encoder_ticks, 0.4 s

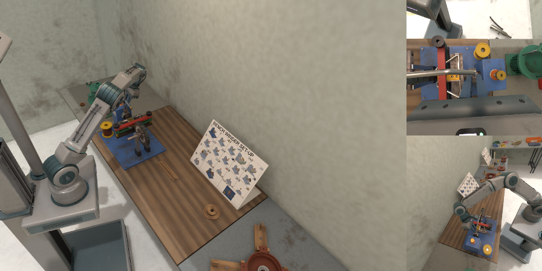R joints -27 46 39 70 -6 84 -142, 386 459 1081, -40 1 -92, -35 92 16, 9. Torso joints 559. Base. Camera 325 -853 2033, 30 67 -68, 94 -33 9
1744,2566,2488,2846,1977,3001,427,9,559,0,0,2048

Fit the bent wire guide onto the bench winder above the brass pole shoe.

1746,2564,2488,2856,1977,2993,427,0,559,0,0,2048
